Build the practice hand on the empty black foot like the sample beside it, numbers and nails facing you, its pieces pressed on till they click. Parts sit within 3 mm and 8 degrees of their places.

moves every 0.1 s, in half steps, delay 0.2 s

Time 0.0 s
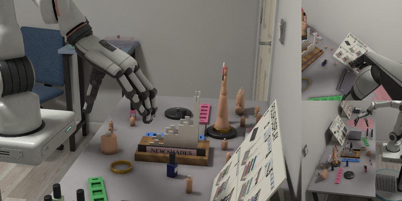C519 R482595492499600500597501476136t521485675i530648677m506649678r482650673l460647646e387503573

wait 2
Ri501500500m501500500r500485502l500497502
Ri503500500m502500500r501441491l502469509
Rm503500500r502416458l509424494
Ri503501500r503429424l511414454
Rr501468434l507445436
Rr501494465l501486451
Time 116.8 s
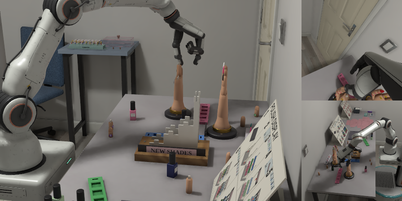C519 R540608667499600500596501527025t521535677i522599679m509562605r486557593l470556584e433542582

R498538498t500499500i500499499
R498550500
R500552498
Rt501497501
hold
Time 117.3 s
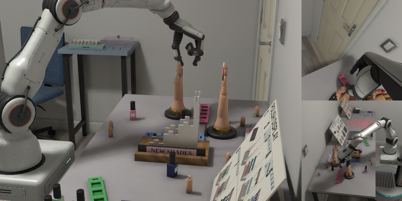C519 R539609667499600500596501528022t520537675i522598678m509562605r486557593l470556584e433542583

Rt502496502
R502544498t502495502
R500516498
R500484496t502494502
R501458488500506494500t502494502
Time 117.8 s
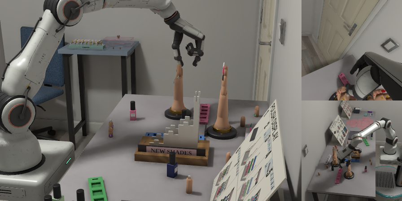C519 R539609667497600500596503528022t521536676i522598678m509562605r486557593l470556584e434543583

R503438474502512494500t501498501
R506436448504526498500t499502500
R510442423506540500500t499503499
R514452409506548500500
R515460401504552500500
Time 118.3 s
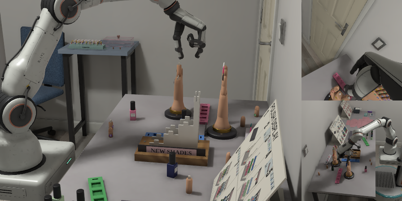C519 R542596657500600502600500509026t522533677i522598678m509562605r486557593l470556584e431540579

R517468397502556500500
R517472397502556500500
R515476397504556500500
R515480393504558500500
R515486393502558500500
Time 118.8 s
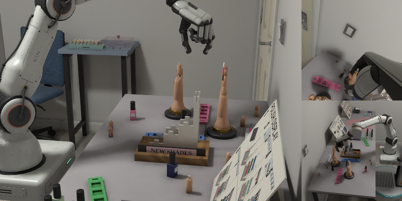C519 R547587631503600507591500459025t521534677i522598678m509562605r486557593l470556584e429537573

R517492393500558498500
R517502393500558498500
R515512395502556498500
R515520397502556498500
R515526395500558498500
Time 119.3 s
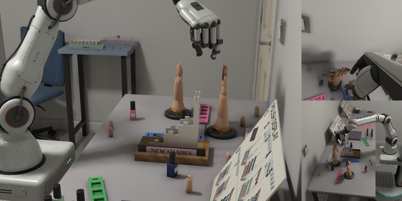C519 R552586600511599508554501416025t521534677i522598678m509562605r486557593l470556584e432537570

R515534399500556498500
R515538401500554496500
R515544401498554496500
R515544405498554496500
R516548407498552498500
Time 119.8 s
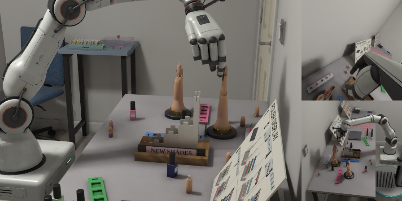C519 R557596573518598501506500400025t521534677i522598678m509562605r486557593l470556584e441541567

R513550405498552498500
R514552407498552496500
R514552411498550496500
R516554413498548496500
R514558415498548496500
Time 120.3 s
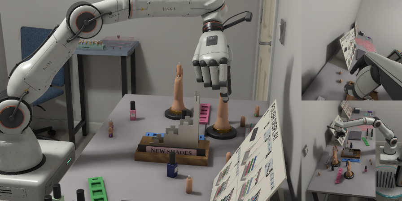C519 R561608550520598492463500407025t521534677i522598678m509562605r486557593l470556584e455551563

R512566419498546498500
R513572427498540498500
R511582441498530498500
R506584462498520498500
R501570480498510498500
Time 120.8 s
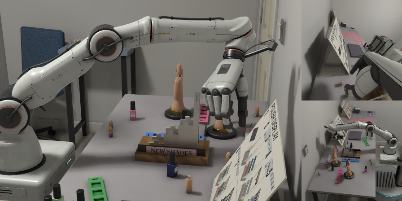C519 R565629529518597482429500430025t521534677i522598678m509562605r486557593l470556584e470568557

R498552494
R498528500
R498510500
hold
hold
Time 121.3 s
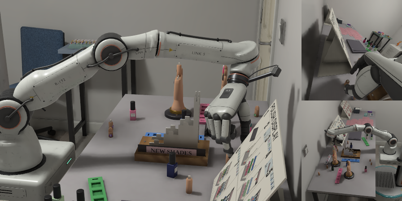C519 R566640528518597481427500432025t521534677i522598678m509562605r486557593l470556584e472571556

hold
hold
R498518498
R498538496
R498546496
R498538498
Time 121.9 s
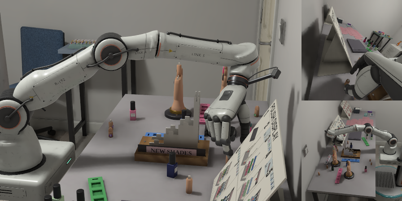C519 R566645527517597481427500432025t521534677i522598678m509562605r486557593l470556584e472571556

R496524498
R496508498
R498500500
hold
hold
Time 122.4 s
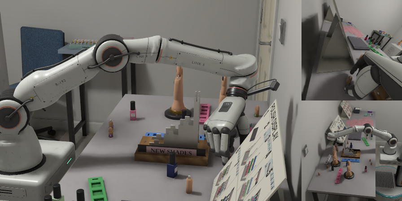C519 R565650527518597481427500432025t521534677i522598678m509562605r486557593l470556584e473572556

hold
Rt500505500i500497500
hold
Ri499497500
Rt500504500i499496500
Rt500504500
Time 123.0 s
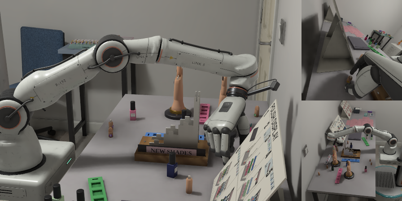C519 R565650527518597481427500431019t522538677i522596678m509562605r486557593l470556584e473572556

Rt500504500i500496500
Rt499504500i500496500
Rt499504500i500496500
Rt500504500i501495500
Rt500504500i500495500
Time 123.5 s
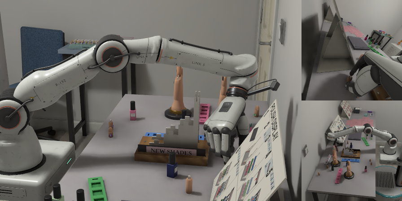C519 R565650527518597481427500431011t521544677i522591678m509562605r486557593l470556584e473572556

Rt500504500i500495500
Rt500504500i500495500
Rt500504500i501495500
Rt500502499i500497499
Rt501506498i501494498m500500497r500500497l500500498
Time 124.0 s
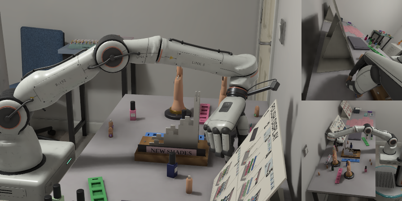C519 R565650527518597481427500431004t521549677i522585679m509562605r486557593l470556584e473572556

Rt501510497i501491497m500499495r500500496l501501496
Rm500500495r500500496
Rt501510497i502490497m500500495r500500496l501501496
Rm500500495r500500496l501501497
Rr500501496l501501497
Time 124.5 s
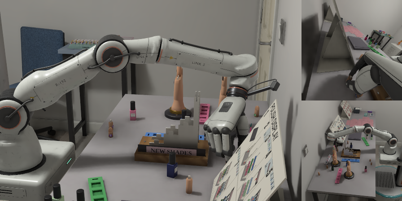C519 R565650527518597481427500431002t522549676i522584678m509562600r486557589l470557580e473572556

Rm500500496r500501496l500501497
Rm500500496r500501496l500501497
hold
Rm500500496r499501497l500501497
hold
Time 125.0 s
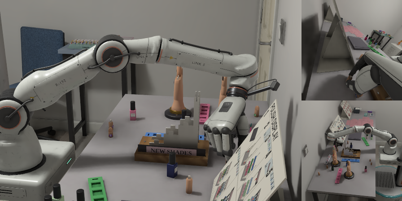C519 R565650527518597481427500431002t522550676i523584678m509562593r486558583l470558575e473572556

Ri501490497m500501497r499502498l500501498
hold
hold
R498480498m500501499r500502499
R498458498
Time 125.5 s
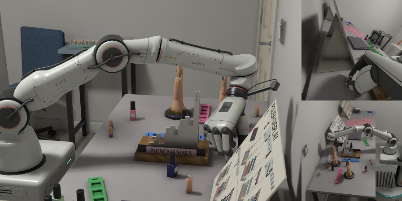C519 R565650527518597481427500431003t522550676i522584678m509563590r485560580l469560573e473572556

R496430500
R494412504
R491400516500492500500
R488404533500482500500
R483410555500472500500
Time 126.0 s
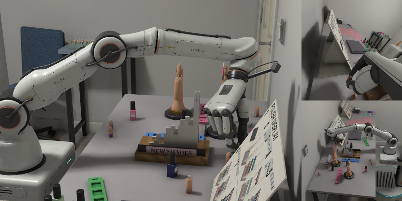C519 R565632529518597482429500430003t522550676i522584678m510564589r486561580l469560572e470568556

R477422569498464500500
R474434579498458500500
R472442583500456500500
R470448588500454500500
R470454590500452500500
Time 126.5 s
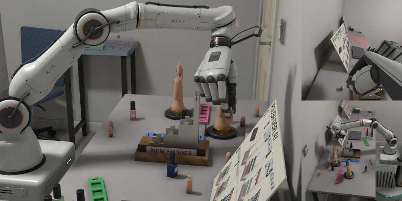C519 R559610551524597489461500408003t522550676i522584678m510564589r486561580l469560572e454550563

R472458589500452500500
R472460591500452500500
R470462594502450500500
R470464594502450500500
R471468596502450500500
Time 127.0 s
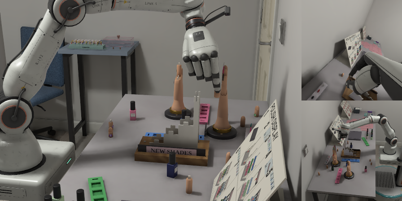C519 R553601574526597499501499400003t522550676i522584678m510564589r486561580l469560572e436538566

R471470596502450500500
R473472595502448500500
R473474595502448500500
R473478595502448500500
R473480597502448500500
